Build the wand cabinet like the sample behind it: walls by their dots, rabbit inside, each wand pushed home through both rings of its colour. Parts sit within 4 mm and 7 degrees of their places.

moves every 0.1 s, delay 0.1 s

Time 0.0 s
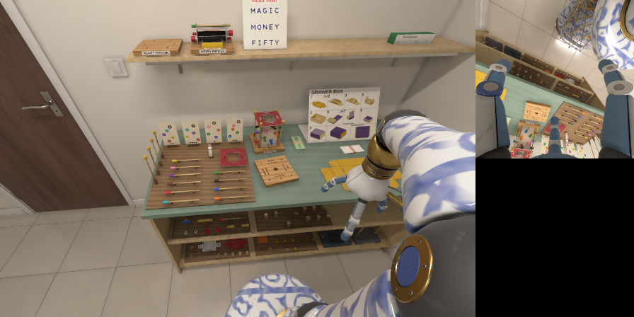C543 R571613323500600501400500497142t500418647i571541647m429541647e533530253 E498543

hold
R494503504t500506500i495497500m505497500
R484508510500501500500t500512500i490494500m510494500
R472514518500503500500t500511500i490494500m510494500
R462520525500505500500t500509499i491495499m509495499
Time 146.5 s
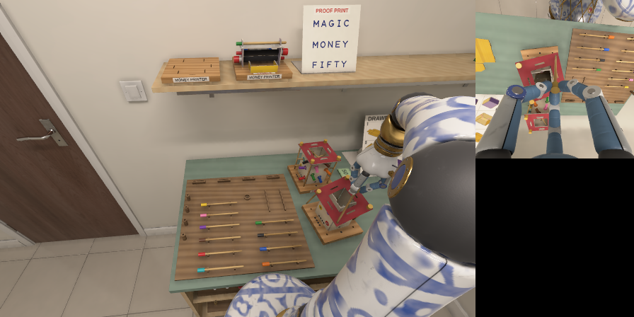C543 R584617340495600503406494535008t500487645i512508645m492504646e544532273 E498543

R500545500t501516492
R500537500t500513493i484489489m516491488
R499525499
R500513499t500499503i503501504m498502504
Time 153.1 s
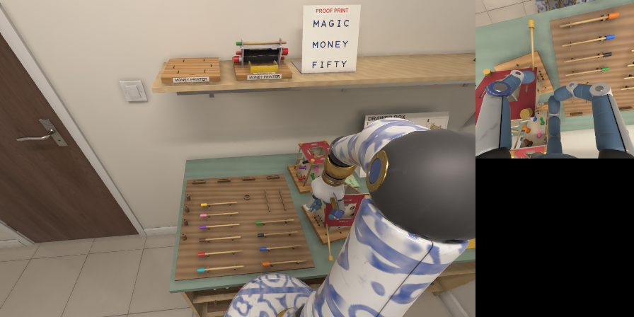C543 R563636341500600502418499557024t500455647i508503626m494503625e540532273 E498543

R500491500
hold
hold
R500500500
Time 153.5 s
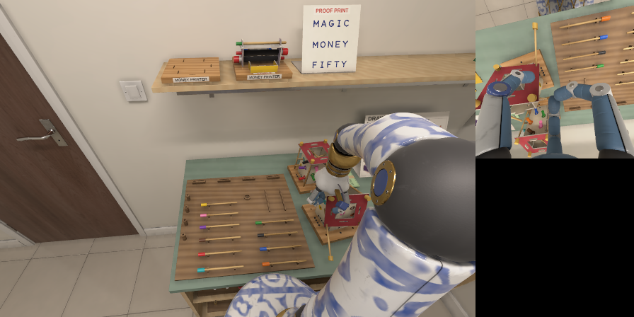C543 R563632341500600501418499557024t500455647i508503626m494503625e540532272 E498543

hold
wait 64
B500502500
B500510500
B500522500
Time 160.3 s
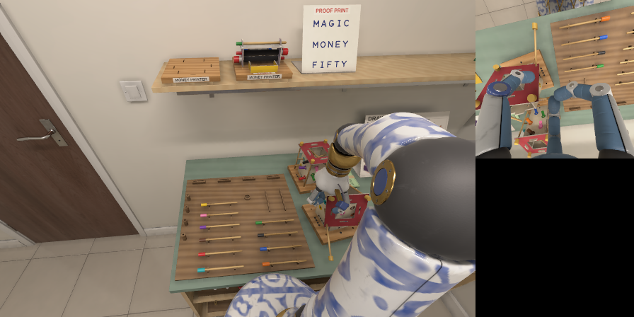C543 R563632341500600501418499557024t500455647i508503626m494503625e539532273 E498543

B500533500
B500540500
B500544500
B501544499
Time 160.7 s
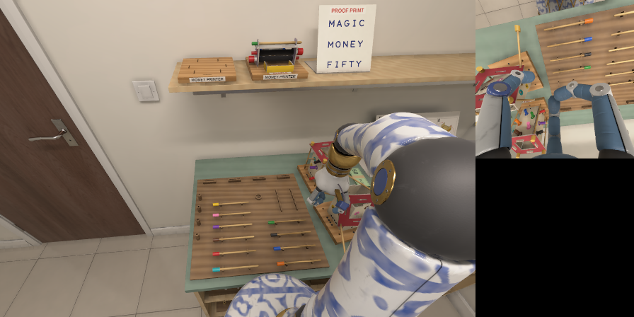C543 R563632341500600501418499557024t500455647i508503626m494503625e540532273 E498543

B501540499
B500533500
B500522500
B500509500
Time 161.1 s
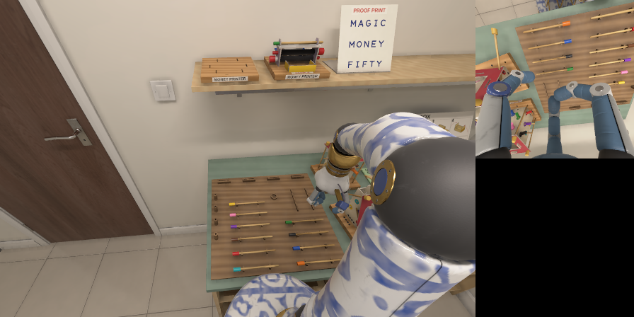C543 R563632342500600501418500557024t500455647i508503626m494503625e541531273 E498543

hold
hold
hold
hold
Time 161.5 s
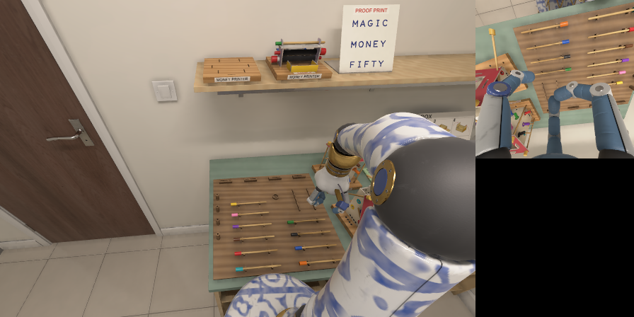C543 R563632341500600501418499557024t500455647i508503626m494503625e540532273 E498543

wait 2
Ri498500499
Rt500490501i506505508m493505508
Rt500473499i534520521m463523522
Rt500449488i564537517m433539517
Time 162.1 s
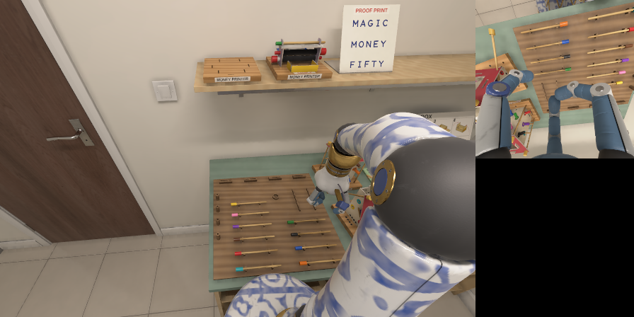C543 R563632341500600501418499557045t500444648i516509636m485509636e540532273 E498543

Rt500451482i578545494m426543499
Rt500468485i556532485m444532483
Rt500484489i530518483m472516484
Rt500492494i511507491m487507489
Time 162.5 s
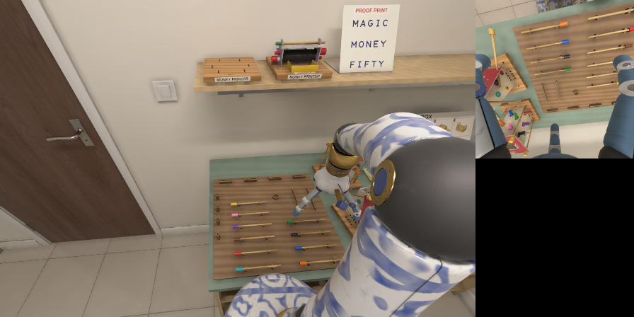C543 R563632341500600501418499557142t500395631i591552633m410552634e540532273 E498543

hold
Rm497502497
R502500499501501500500t500503502i498498501m503499502
R510499498503507500500t500509507i492495505m505497503
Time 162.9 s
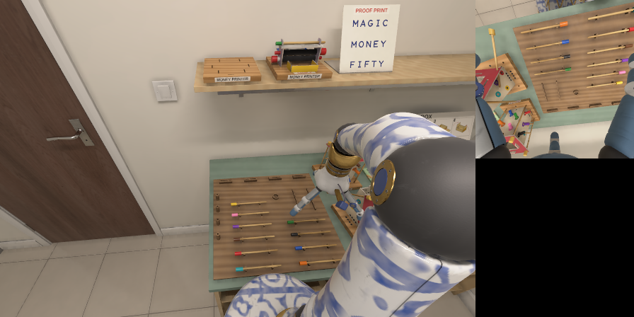C543 R564632341500600502418499557142t500392628i594555630m405555629e540531272 E498543

R517499496505513500500t500510508i495497503m505497504
R521499494508518501500t500504503i495497503m505497503
R522499493509521501500t500501500i498499501m502499501
R522499494509522502500t500505503i492495506m508495506
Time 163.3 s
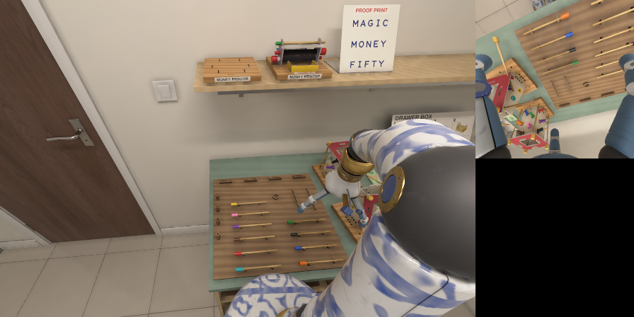C543 R572631340500599512435491575142t500399634i587550634m412551634e540531268 E498543

R521500495509522503500t500502502i498499502m502499502
R520500495510522504500t500504502i493496504m507496504
R518500494510523504500t500499499i502501498m499501499
R518501494510523505500
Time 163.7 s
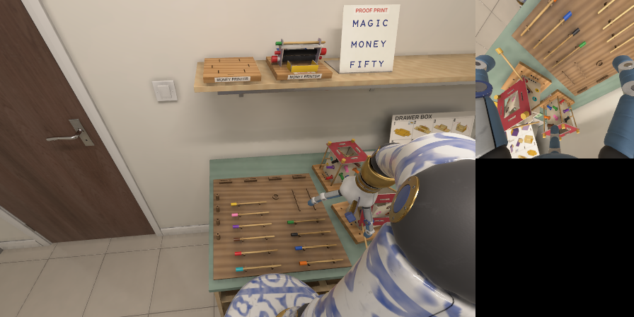C543 R580631338501597526464476590142t500403636i582547638m417548637e539530264 E498543

R518502495510522506500
R517502496510522508500t500499500
R516502496510522508500
R517503495511522509500
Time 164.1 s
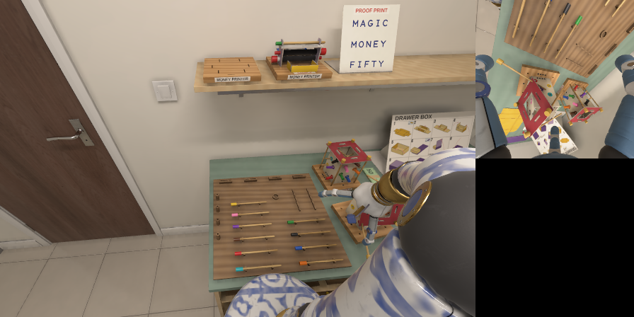C543 R588632336501592539498461592142t500401635i585549635m415549636e540530262 E498543

R517503496511522510500
R516504496511522511500
R515504496510521511500
R515505496510520512500
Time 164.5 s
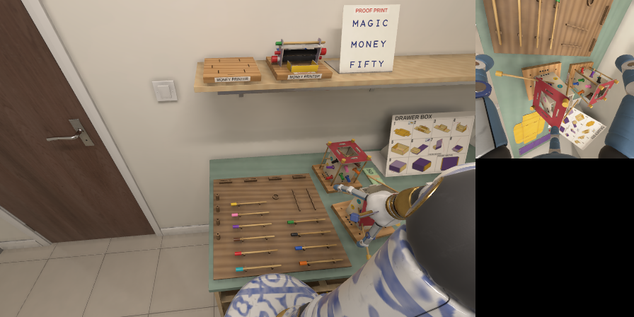C543 R595634334502585553534449579142t500401635i585549635m415549636e542531263 E498543

R515505496511520513500
R515506496511519514500
R514505496511518514500
R515506497511518515500
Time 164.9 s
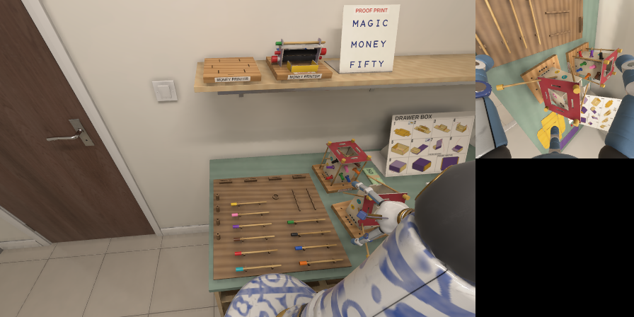C543 R602636333503576565565449557142t500401635i585549635m415549636e547532267 E498543

R515506497511518516500
R515506497511517517500
R515506496511516517500
R515507496511516518500
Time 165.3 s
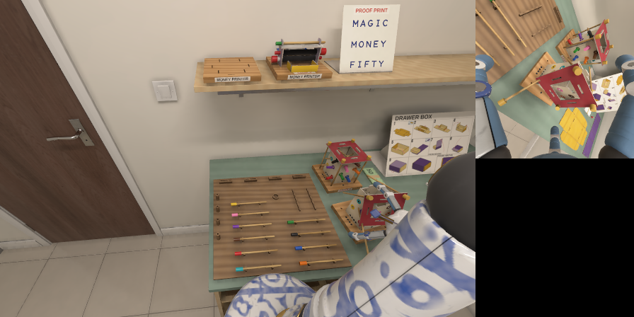C543 R608638332503565576587461529142t500401635i585549635m415549636e556534273 E498543

R515507497511515518500
R516506496511514519500
R515506495511513520500
R514506495511512520500
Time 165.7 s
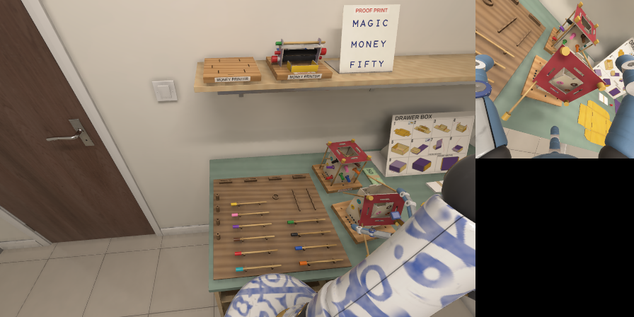C543 R615641330503553585599486505142t500401635i585549635m415550636e568540279 E498543

R515506495511512520500
R515506495511511521500
R513506496511510521500
R511506498511510522500
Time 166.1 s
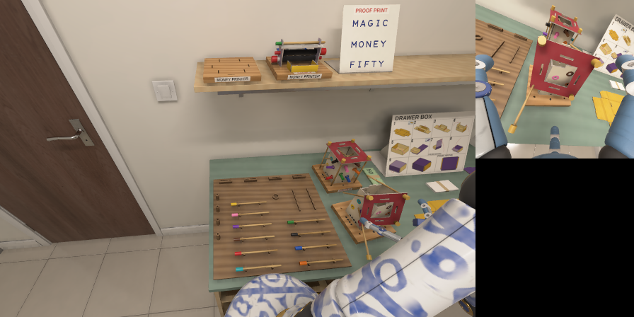C543 R621643329503540592598517489142t500401635i585549635m415550636e580547281 E498543

R508506503510508520500
R504505509506505511500
R501505512503502504500
R500503508
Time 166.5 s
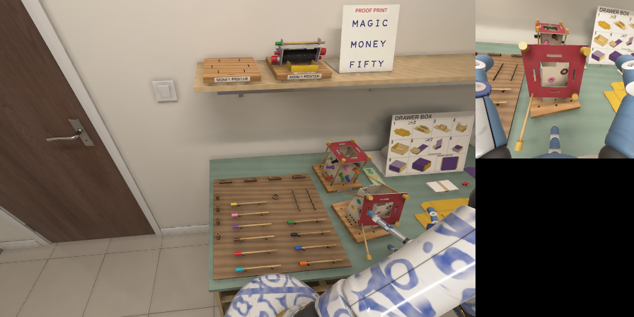C543 R623645332504531595591537484142t500401635i585549635m415550636e587553282 E498543

hold
hold
R500500502i501501500m501499501
R500502509t500501501i499500501
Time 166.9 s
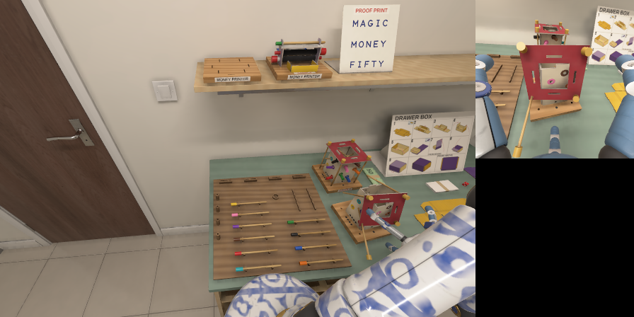C543 R624646333504531595591537484142t500401635i586549635m415549636e587553283 E498543

R500505516t500505503i494497504m507496505
R500506520t500502502i498499502m502499502
R501507520t500503502i497498503m504498503
R501506519t500509505i488493507m513492507
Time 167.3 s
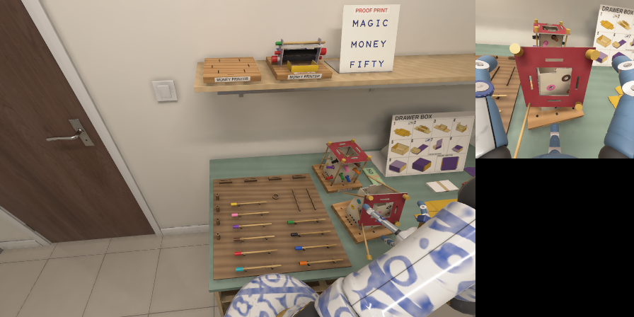C543 R624648340504531595591537484142t500404638i583548638m418547639e587555287 E498543

R500505516t500502501i498499502m502499502
R500504514t500498500i502501499m497502498
R500504511t500496498
R500502506t500498499
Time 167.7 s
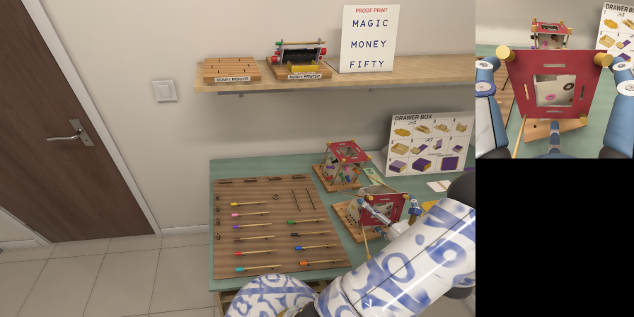C543 R624650347504531595591537484142t500406639i581547640m420546640e588557289 E498543

hold
hold
R500500500
Rt500505503i497498502m502499502
Rt500510506i493496505m507496505
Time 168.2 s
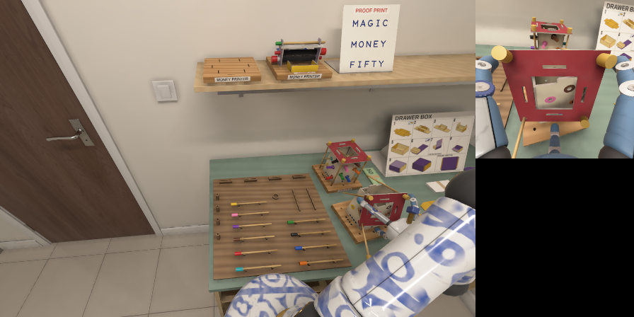C543 R624650347504531595591537484142t500406639i581547639m419547639e588557290 E498543

Rt500513507i490494507m510494507
Rt500510505i490494506m511494506
Rt500498499i500500499m500499500
Rt500499499i497497501m502499500
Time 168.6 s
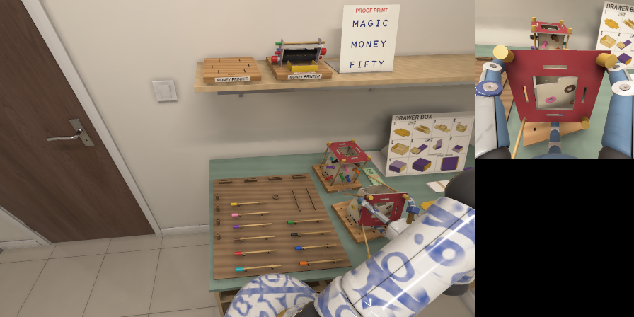C543 R624650347504531595592537484142t500414644i575544643m428541645e588557290 E498543

R501500500500499501500t500503501i493495503m504497502
Ri494496503
Rt500510504i490494505m509495504
hold
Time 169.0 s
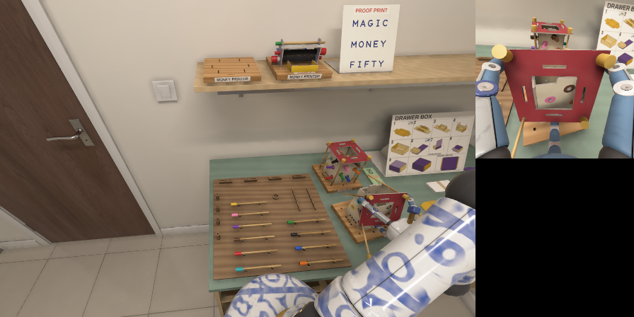C543 R624650347503531595591538485142t500414644i574543644m431540647e588557290 E498543

Ri491493505m506497503
Rm505497502
Rt500508503i491492505
R500499500
R500498499
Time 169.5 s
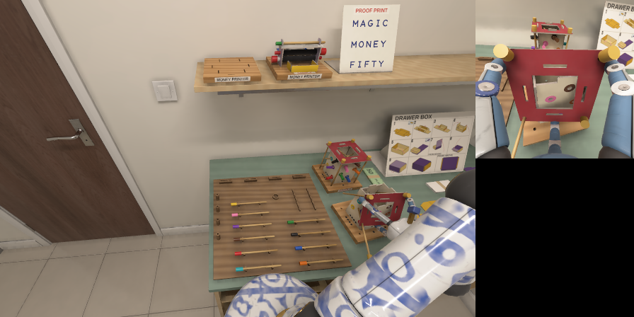C543 R624650347503531595591538485142t500415645i574544644m432540647e588557290 E498543

R500496497
R500495496
R500496497i492491504m504496502
R500496497
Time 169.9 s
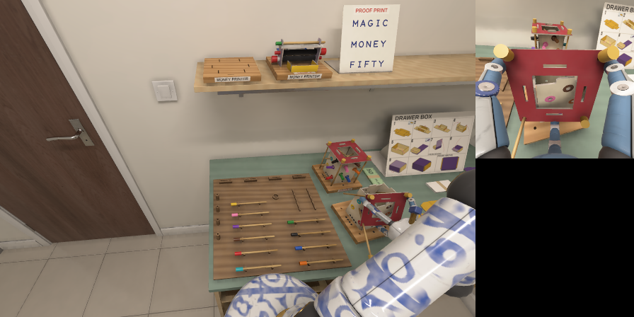C543 R624649346503531595591538485142t500415645i574544645m432540647e587556289 E498543

R500495497
R500495496
R500496497
R500496497
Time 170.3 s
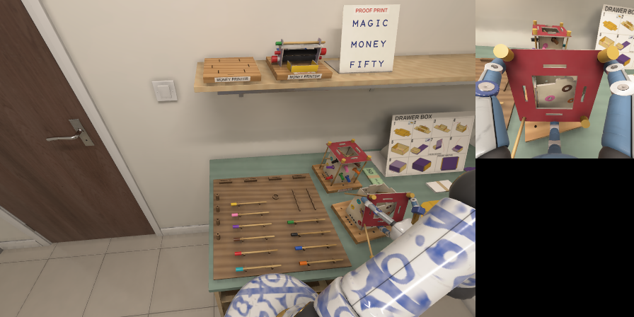C543 R624647344503531595591538485142t500415644i574543645m431539647e586555288 E498543

R500496497
R501495496i493491504
R501495497
R500496497
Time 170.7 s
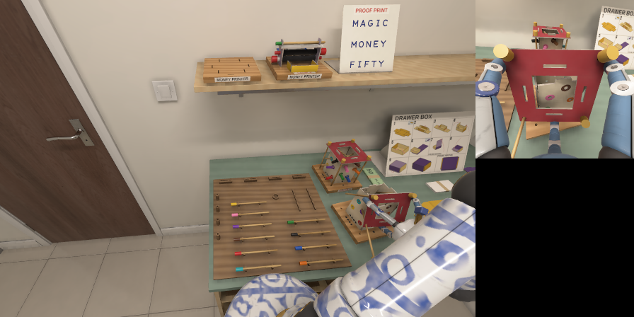C543 R624645343503531595591538485142t500415644i574543645m431539647e585553286 E498543

R499496497
R500496497
R500496497
hold
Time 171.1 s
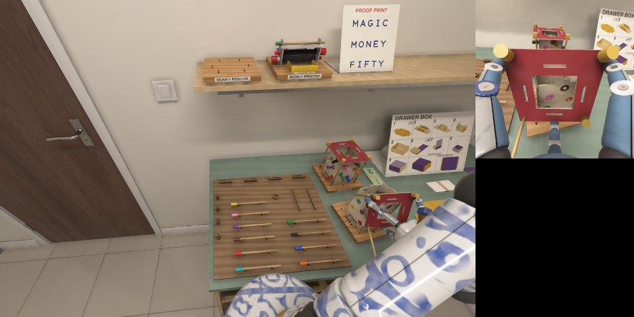C543 R624644342503531595591538485142t500415644i574543645m431539647e584552285 E498543

hold
R500500500
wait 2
R500498499
R500497498
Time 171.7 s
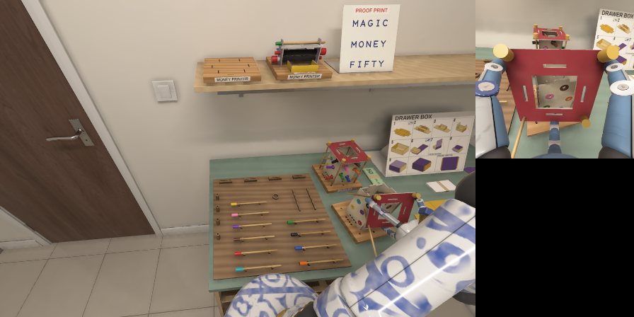C543 R624643341503531595591538485142t500415644i574543645m431539647e584552285 E498543

R500494496
R500492494
R500490492
R500489491t500509504i494492504
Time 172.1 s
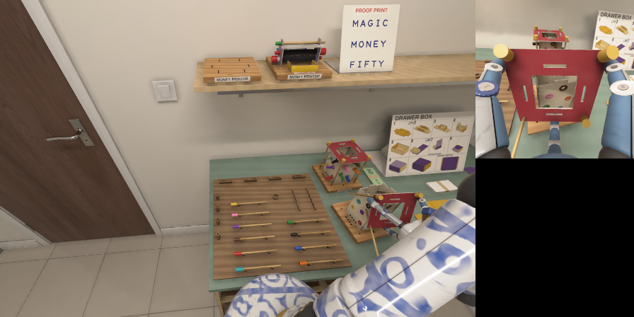C543 R624641339503531595591538485142t500415644i574543645m431539647e583550283 E498543

R500487490
R500487489
R500487489
R500487489
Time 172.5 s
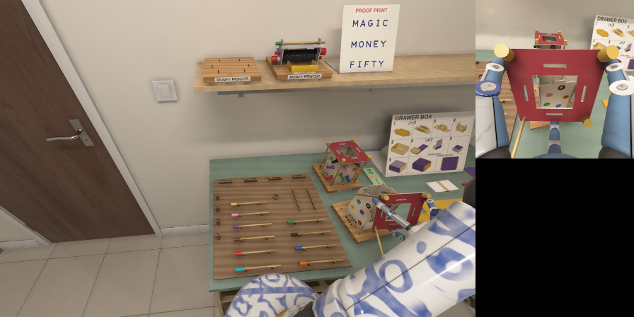C543 R624635335503531595591538485142t500415645i575543645m431539647e579546280 E498543

R500487489
R500487488
R500486488
R500485487
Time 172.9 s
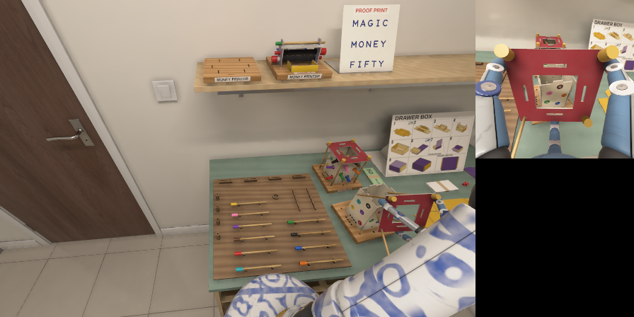C543 R624630330503531595591538485142t500415645i575543645m431539647e576543276 E498543

R500485487
R500485488
R501484490499499501500
R502484492499499502500
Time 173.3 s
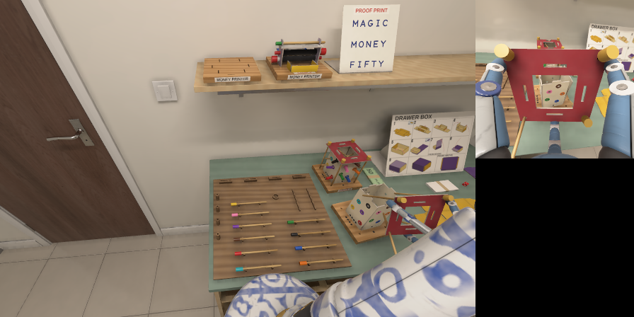C543 R624623325503531595591538485142t500415645i575543645m431539647e571540272 E498543

R503484494496498505500
R504483496493496508500
R505482496490494511500t500508502i486493505m509496503
R506482497488494512500t500505502i489497503m507497502
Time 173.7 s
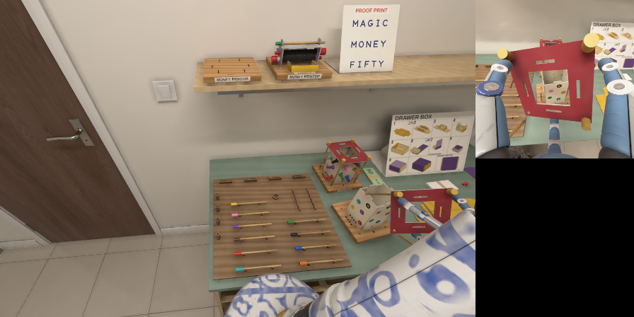C543 R625616322496538592588545486138t500423648i569536648m434537649e568538271 E498543

R506483498487494512500t500503501m506498501
R503490500492496508500t500495498i506505497m493504497
R501497500497499503500t500497498i505503498m495503498
Rt500496498i506504497m493504497
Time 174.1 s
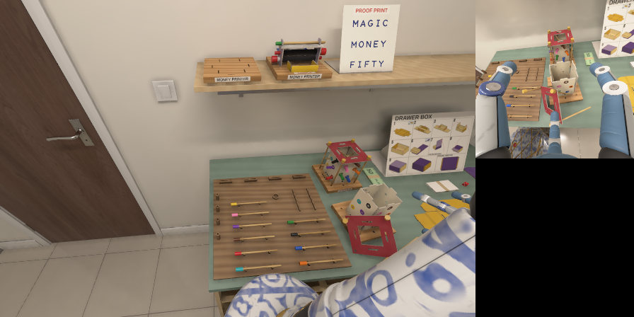C543 R627611321483549585582555484133t500423648i564537649m437536649e567538271 E498543

Rt500499499i503502498m496502498
R500500500500500500500
hold
hold
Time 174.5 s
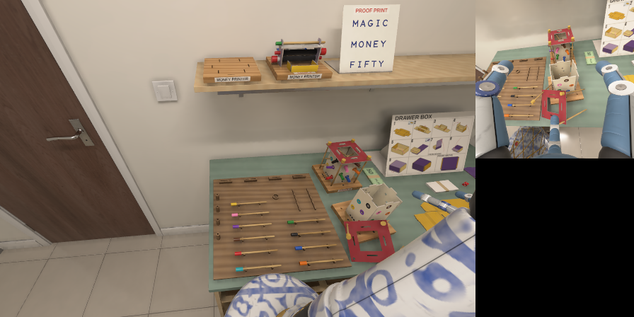C543 R627611321484550585582555484141t500421647i568539647m432539647e567538271 E498543

R506509490
R512519479501500500500
R517526471502500500500
R519530466503500500500
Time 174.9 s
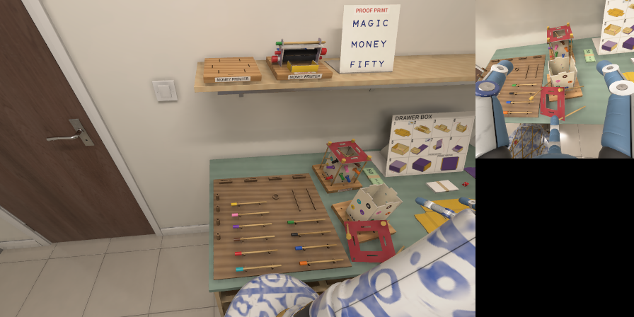C543 R630616315484549586582555484141t500421647i568539646m432539647e575542272 E498543

R520533464503500500500
R521532464502500500500
R520532465502500500500
R520532464503500500500
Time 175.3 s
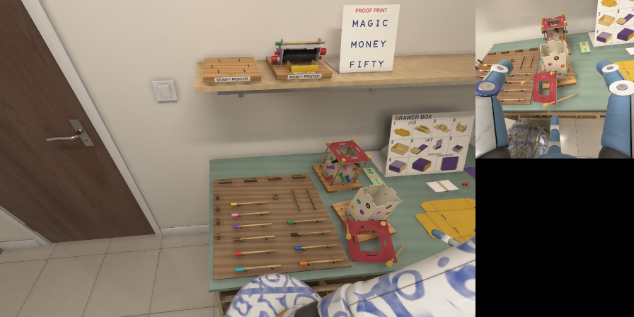C543 R639630300483546587582555487142t500421647i568539646m432539647e592553268 E498543

R520532464503500500500
R520532464503501500500
R520533465502501500500
R519531466502500500500
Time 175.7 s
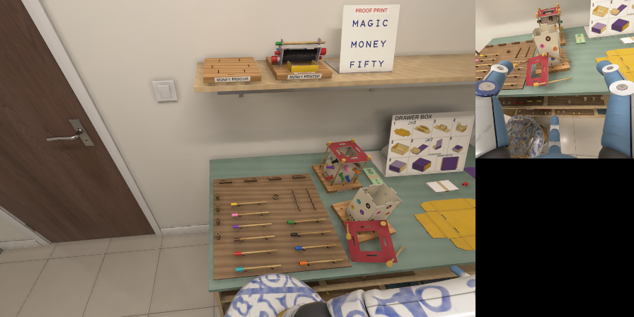C543 R648644284483541589582556490142t500421647i568539646m432539647e606569260 E498543

R516526471e516529472
R512520478501501500500e510521476
R506510489e504511488
R502503497
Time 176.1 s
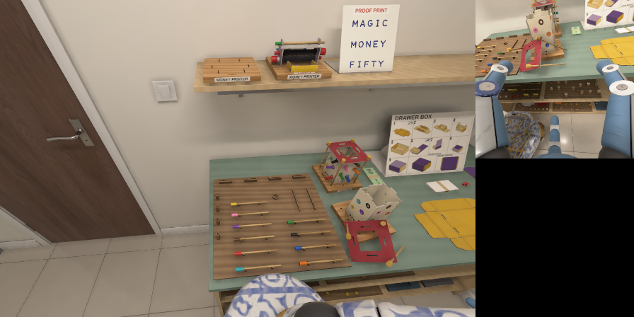C543 R654654273483539590582557491142t500421647i568539646m432539646e611579251 E498543

hold
R500499500
hold
hold
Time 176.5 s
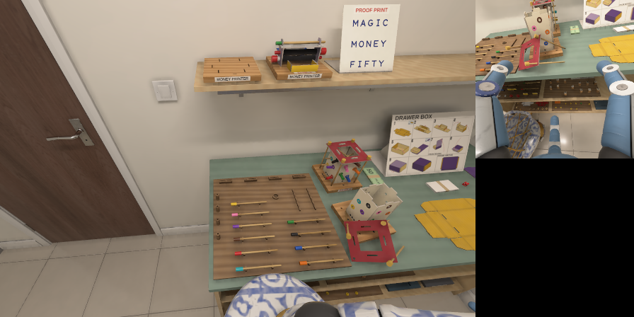C543 R654654273483540590582557490142t500421647i568539646m432539646e611579250 E498543

hold
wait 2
R494510500500500503500
R488521500500500508500
R484529500500500513500e507517492
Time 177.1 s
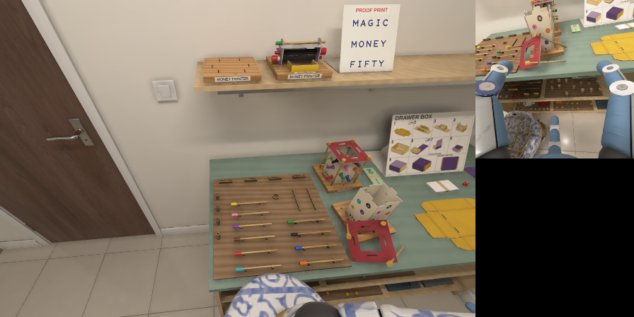C543 R652658273481538590579561490142t500421647i568539646m432539646e612581250 E498543

R481534500500500516500e508522489
R479536499499500517500
R480535499499500516500
R483529500499500513500
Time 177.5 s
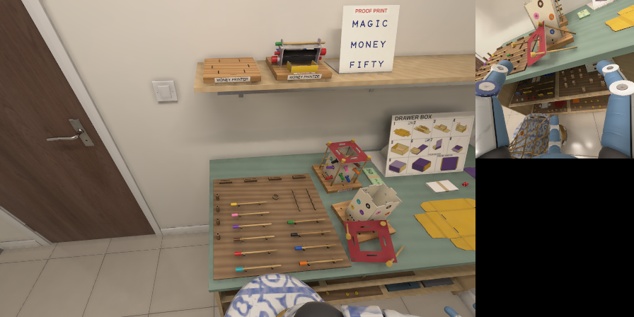C543 R643674273473533590562578490142t500421647i568539646m432539646e616592247 E498543

R487522500499499508500
R493511500499499504500
hold
R500500500
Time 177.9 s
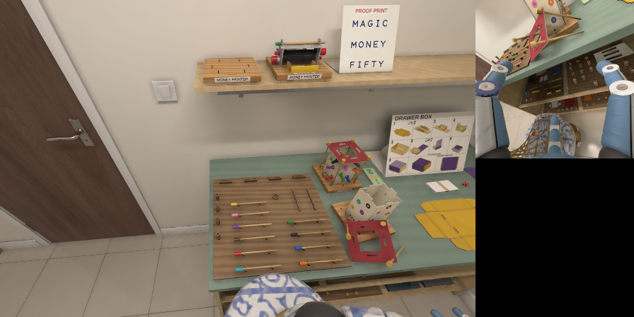C543 R639680273469532590555583490142t500421647i568539646m432539646e617597247 E498543

hold
E499500
E489501
E469504
E443507
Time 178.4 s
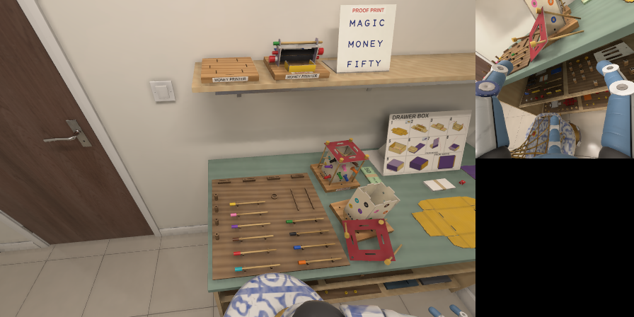C544 R637679279466532588556583492142t500421647i568539646m432539646e616597252 E496543

E416510
E390512
E368515
E350517
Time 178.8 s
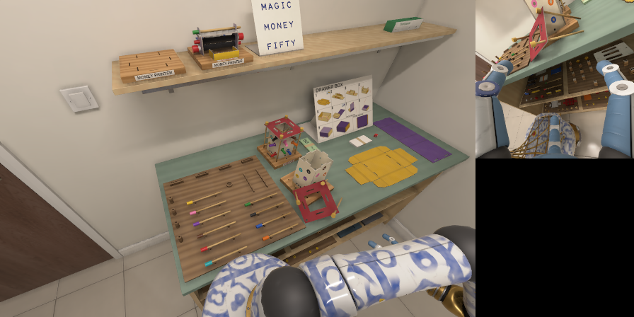C546 R604678332432532567554583515142t500421647i568539646m432539646e595596299 E472546

E335519
E327520
E324520
E328520
